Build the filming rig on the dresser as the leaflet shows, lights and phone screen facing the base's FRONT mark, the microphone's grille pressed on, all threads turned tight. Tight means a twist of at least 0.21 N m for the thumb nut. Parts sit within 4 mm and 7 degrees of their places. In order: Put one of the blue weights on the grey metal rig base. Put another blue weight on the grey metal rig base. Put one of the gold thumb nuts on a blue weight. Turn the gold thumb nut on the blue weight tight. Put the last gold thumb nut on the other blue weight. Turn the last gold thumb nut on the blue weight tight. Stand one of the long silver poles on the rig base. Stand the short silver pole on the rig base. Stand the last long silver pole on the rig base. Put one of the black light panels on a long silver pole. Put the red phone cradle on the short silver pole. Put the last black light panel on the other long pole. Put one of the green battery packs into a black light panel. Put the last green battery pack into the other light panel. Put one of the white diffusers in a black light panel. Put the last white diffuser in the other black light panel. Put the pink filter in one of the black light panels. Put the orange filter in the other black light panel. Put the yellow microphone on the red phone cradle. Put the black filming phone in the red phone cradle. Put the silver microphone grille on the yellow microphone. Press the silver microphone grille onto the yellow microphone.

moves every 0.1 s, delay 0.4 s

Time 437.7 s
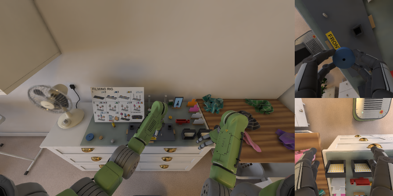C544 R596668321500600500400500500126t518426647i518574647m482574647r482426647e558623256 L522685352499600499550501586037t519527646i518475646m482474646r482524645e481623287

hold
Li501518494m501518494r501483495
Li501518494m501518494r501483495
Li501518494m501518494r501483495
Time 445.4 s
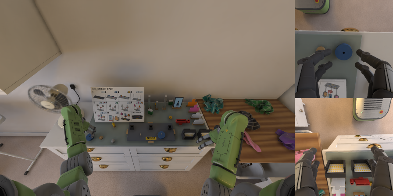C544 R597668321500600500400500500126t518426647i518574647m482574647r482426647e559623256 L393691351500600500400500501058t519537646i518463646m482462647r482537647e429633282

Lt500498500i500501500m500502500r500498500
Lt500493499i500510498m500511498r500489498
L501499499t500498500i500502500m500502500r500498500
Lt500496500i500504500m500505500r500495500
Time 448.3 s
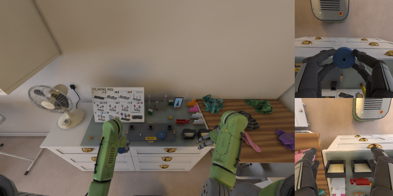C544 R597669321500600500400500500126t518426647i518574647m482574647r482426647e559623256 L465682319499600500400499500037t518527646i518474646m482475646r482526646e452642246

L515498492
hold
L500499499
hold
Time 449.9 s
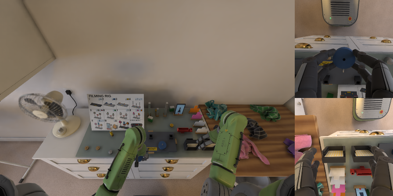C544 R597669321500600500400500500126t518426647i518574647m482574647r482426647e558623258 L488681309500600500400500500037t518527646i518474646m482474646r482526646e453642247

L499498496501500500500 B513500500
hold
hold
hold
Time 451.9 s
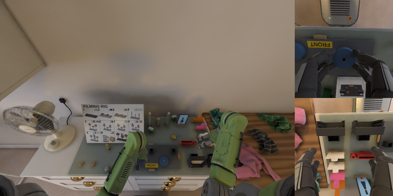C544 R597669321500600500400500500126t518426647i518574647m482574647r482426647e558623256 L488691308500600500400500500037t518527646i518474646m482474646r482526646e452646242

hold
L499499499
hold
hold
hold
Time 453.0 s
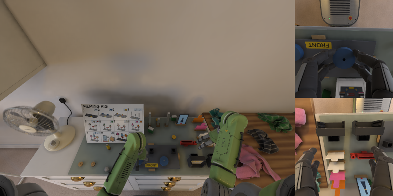C544 R597669321500600500400500500126t518426647i518574647m482574647r482426647e559623256 L488692309500600500400500501037t518527646i518474646m482474646r482526646e452646243

L499509499
hold
Lt500489497i499517495m499516496r499482495
Lt500488496i499517494m499517495r499482494
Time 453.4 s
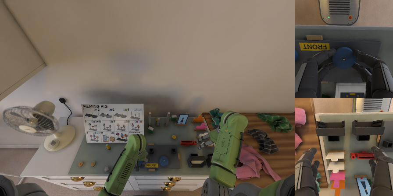C544 R597669321500600500400500500126t518426647i518574647m482574647r482426647e558623256 L488698309500600500400500501037t518527646i518474646m482474646r482526646e451648242

L499502498t500491497i499513496m499513496r499486496
Lt500497499i500504499m500504499r500495499
L499502498t500501500i500499500m500499500r500501500
Lt500501500i500499500m500499500
Lt500502500i500498500m500498500r500502500
Lt500502500i500497500m500497500r500503500
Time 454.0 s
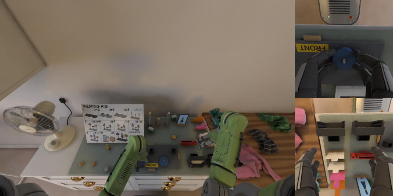C544 R597669321500600500400500500126t518426647i518574647m482574647r482426647e559623256 L488699309500600501400500501039t519528646i518473646m482474646r482527646e451648242

Lt500506501i500493501m500492501r500507501
Lt500510501i500489501m500488501r500511501
Lt499511501i500488501m500487501r500512501
Lt499510500i500489501m500488501r500512501
Li500491501m500490501
Lt500501500r500508501
Lt500496500
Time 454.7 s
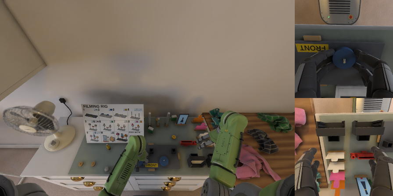C544 R597669321500600500400500500126t518426647i518574647m482574647r482426647e558623256 L488699309500600500400500501051t519535646i518467646m482468646r482532646e451648242

hold
Li500495501m500496500
hold
Li500496501m500497500r500505500
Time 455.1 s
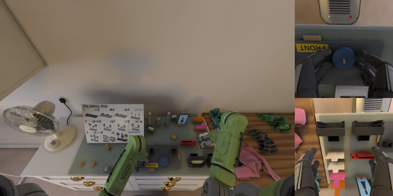C544 R597669321500600500400500500126t518426647i518574647m482574647r482426647e559623256 L488699310500600501400500501063t518541646i518462646m482461647r482538646e451648242

R498499501500499500500t500503500i500497500m500497500r500503500 L499501498m500499500
R489496509500492500500t500508500i500492500m500492500r500508500 L499491498m500504500
R480493517499483500500t500512500i500488500m500488500r500512500 L498480498m500505500r500500501
R472491524499474499500t500510500i500489500m500489500r500511500 L495474500500498500500i500502500r500496500
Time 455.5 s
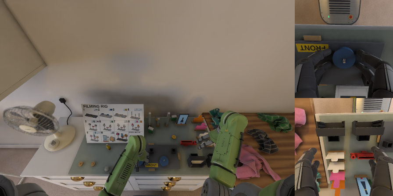C544 R597669321500600500400500500126t518426647i518574647m482574647r482426647e559623256 L488699309500600501400500501060t518538646i518462646m482458647r482538646e451648242

R468489529499468499500t500508500i500489500m500489500r500511500 L490473502499495500500i500504499r500495500
R468488529499466500500t500506500i500489500m500489500r500511500 L473474505498490500500i500504499
R470489527499465500500t500505500i500489500m500489500r500511500 L457476509498485501500i500503500r500498500
R472490524499465499500t500506500i500489500m500489500r500511500 L447480510496481501500
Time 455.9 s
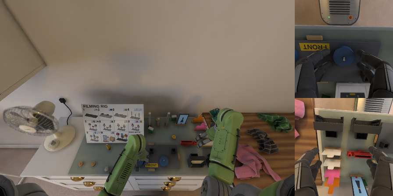C544 R591667327500600499402500482111t518436647i518563647m482563647r482437647e558621260 L487694309500600500400500501064t518538646i518458647m482461647r482542647e451646242

R473490522500466499500t500507500i500489500m500489500r500511500 L442484509494478502500i500501500
R475490521500467499500t500508500i500489500m500489500r500511500 L439488506492477503500
R477491520500468499500t500508500i500489500m500489500r500511500 L439490503491476504500
R477492519500468499500t500509500i500488500m500488500r500512500 L438492500491475505500
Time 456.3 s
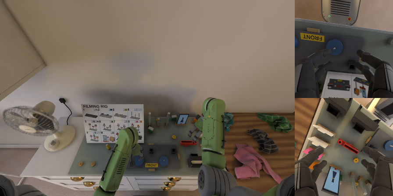C544 R576662341503600497428500430087t518446647i518549647m482549647r482451647e557615269 L471682313501600497402500479059t518538646i518463647m482463647r482538647e452642244

R478492518500469499500t500509500i500488500m500488500r500512500 L438494496492475506500
R479492517500470499500t500509500i500487500m500487500r500513500 L438495492495474507500
R479492517500470499500t500512500i500494500m500494500r500507500 L439496489498474507500
R479493516501470499500t500512499i500494499m500494499r500506499 L440498485501475506500
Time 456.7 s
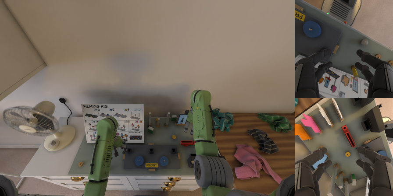C544 R567659349505600498465500406067t518454647i518537647m482537647r482463647e554610276 L448677315500599486414493450058t518538646i518463647m482463647r482537647e451632249

R479493515501471499500t500513499i500496499m500496499r500504499 L441500480504475506500
R480493515501473499500t500504499i500491498m500491498r500509498 L443502475506476505500
R481493515501473499500t500514496i500475491m500475491r500525491 L444503471508477504500
R481493514501473499500t500503501i500500501m500500501r500500501 L447505467508477503500
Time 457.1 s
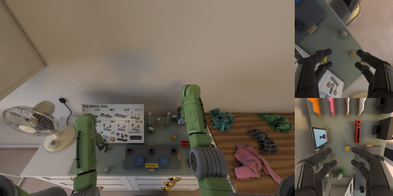C544 R558656357508600500511499401041t518468647i518525647m482525647r482475647e551606281 L421676311499598480440483422059t518538646i518463647m482463647r482537647e447629252

R481493514501474499500t500508498i500493498m500493498r500507498 L450506463507478503500
R481494514501475500500t500497502i500512504m500512504r500487504e493490509 L453508459506480502500
R482494513502476500500 L456509456505482501500
R482494513502477500500 L459508454503484501500
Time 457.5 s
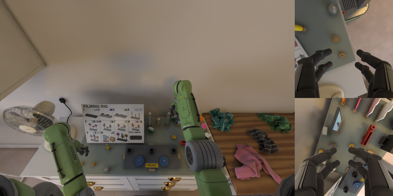C544 R548653365509600505556499417010t518482645i518509643m482509643r482492643e547603286 L394677299501600491476491403059t518538646i518463647m482463647r482537647e444636250

R481494513502478500500i500504501m500504501 L461507456502485501500
R481495512501479500500 L468505466501489501500
R482496512501480500500 L475503477500493501500
R483497512501480500500 L486501488
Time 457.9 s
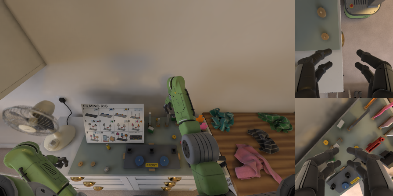C544 R541650371507599509580499439022t518480646i518518646m482518646r482481646e544598290 L377679283501600499501499400059t518538646i518463647m482463647r482537647e439639247

R484499510501482500500
R486500509502485500500
R489501507501487500500
R492503505501490501500
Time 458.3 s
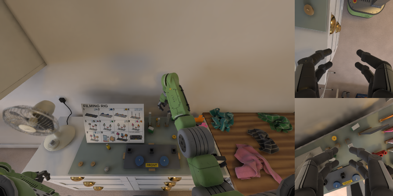C544 R531648378504599512596499471025t518479647i518520647m482520647r482479646e542595295 L363682271501600501516500401059t518538646i518463647m482463647r482537647e434640247

R495505503501493501500
R497505502501495500500
R498504501501496500500
R498503501500496500500 L501499499500499500500
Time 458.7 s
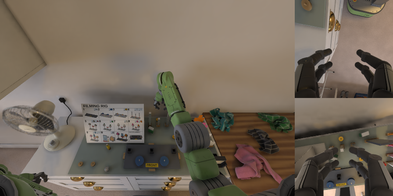C544 R526649381502599513599499490025t518479647i518521647m482521647r482479646e539595298 L363681270500600500516500401059t518538646i518463647m482463647r482537647e434640247

R499506500
R500521502500499500500
R501537505
R502544506
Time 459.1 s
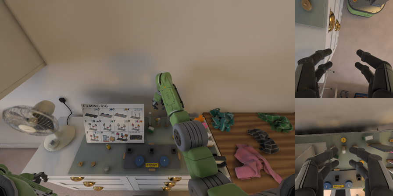C544 R524651383501599514600500498025t518479647i518521647m482521647r482479646e539595299 L363681270500600500516500401059t518538646i518463647m482463647r482537647e434640247

R501542506501500501500
R501539504
R501535503
R502531503
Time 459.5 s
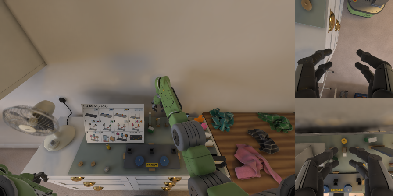C544 R523663385501599513600499499025t518479647i518521647m482521647r482479646e538601301 L363681270501600500516500401059t518538646i518463647m482463647r482537647e434640247

R502528503
R501525503
R501521502
R501512501
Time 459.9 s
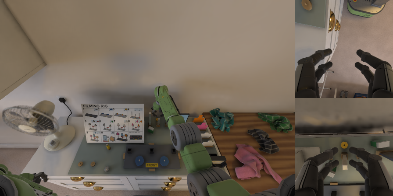C544 R523680387500599513600500500025t518479647i518521647m482521647r482479646e538606304 L363681270501600500516500401059t518538646i518463647m482463647r482537647e434640247

hold
R501499499
hold
hold
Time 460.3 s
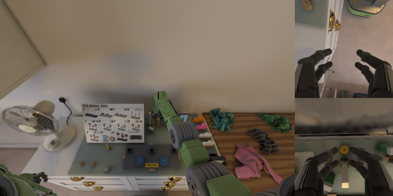C544 R523690388500599513600500499025t518479647i518521647m482521647r482479646e538608306 L363681270501600500516500401059t518538646i518463647m482463647r482537647e434640247

hold
hold
L502499499
R502498498
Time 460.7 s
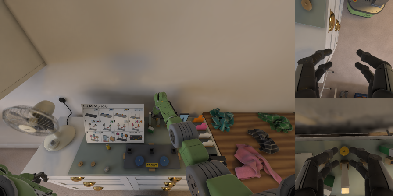C544 R524690389500599514600500499025t518479647i518521647m482521647r482479646e538608306 L363681270501600500516500401059t518538646i518463647m482463647r482537647e434640247

hold
hold
hold
R501511500
R501523500e499509506 Le500499500
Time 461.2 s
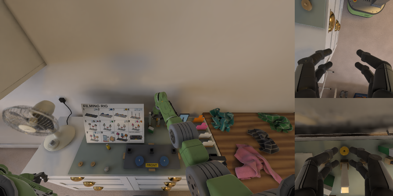C544 R524690388500599514600500500025t518479647i518521647m482521647r482479646e538608306 L364681270501600500516500401059t518538646i518463647m482463647r482537647e434640247

R501525501
R501520502t500503500i500497500m500497500r500502500
R501510501t500505500i500495500m500495500r500505500
R501503499t500505500i500495500m500495500 L501499499
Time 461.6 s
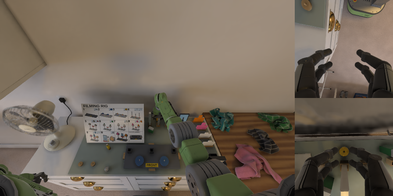C544 R524695389500599514600500500025t518479647i518521647m482521647r482479646e538610308 L364681270501600500516500401059t518538646i518463647m482463647r482537647e434639247

Rt500505500i500495500m500495500r500505500
Rt500505500i500495500m500494500r500505500
Rt500505500i500495500r500505500
Ri500495500m500494499r500505500
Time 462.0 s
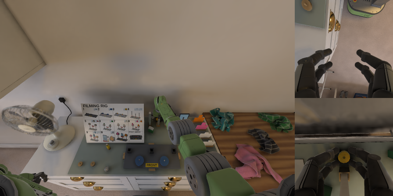C544 R524700390500599514600500499017t518484647i518517647m482519647r482482647e537610310 L364681270501600500516500401059t518538646i518463647m482463647r482537647e434639247

Ri500497500m500493499r500504500
hold
Rr500501500
Rt500507497i500490496m500489496r500509496
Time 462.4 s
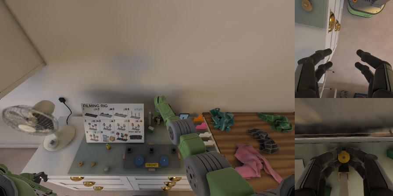C544 R524700390501599514600499500005t518489647i518511647m482517647r482488647e537609311 L364681271501600500516500401059t518538646i518463647m482463647r482537647e434639247

Rt500513494i500481491m500481491r500518491
R500499498t500513494i500480490m500479490r500520490
R501488499t500507497i500488494m500489495r500512495e501504494
R502475499t500503499i500494497m500494498r500507497e502505491
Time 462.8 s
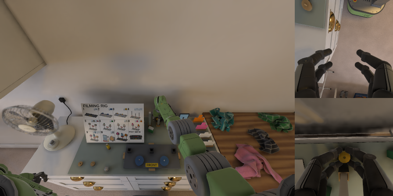C544 R524700390501599514600499500002t518491646i518509646m482514647r482490646e537609310 L364681271501600500516500401059t518538646i518463647m482463647r482537647e434639247

R502470497t499501499i500496498m500497499r500505498e502500492 Le500499500
R501468497t499501500i500497499m500497499r500505498
R501467498t499500500i500498499m500498499r500504499
R500464499i500497499m500497499
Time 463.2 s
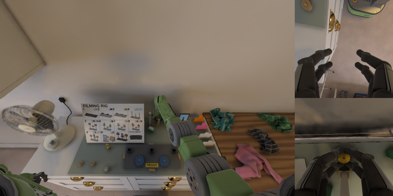C544 R524695389500599514600500499000t519495645i518505645m482508645r482493645e538612307 L364682270500600500516500401059t518538646i518463647m482463647r482537647e434639247

R501460500i500498499m500498499
R501457499i500499500m500499500r500503499
R501459498t500499500i500500501m500500501r500502499
R500464496499499500500i500501500
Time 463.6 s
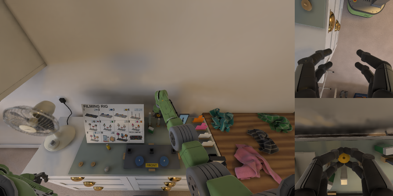C544 R524682389500599514600500500000t519494645i518505645m482509645r482492646e538611305 L364682270501600500516500401059t518538646i518463647m482463647r482537647e434640247

R497473485499495500500t500498501m500501500r500501500
R493481471499491500500i500501500
R488487456499487499500
R482488447498484499500
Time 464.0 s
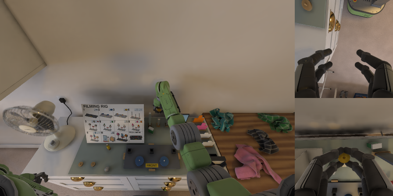C544 R524665389500599514600500500000t519494645i518506646m482510646r482492646e539605304 L364682270501600500516500401059t518538646i518463647m482463647r482537647e434640247

R479492443498482500500
R477496443497481500500
R477500443497480499500r500499500
R476503444497480499500e500511463
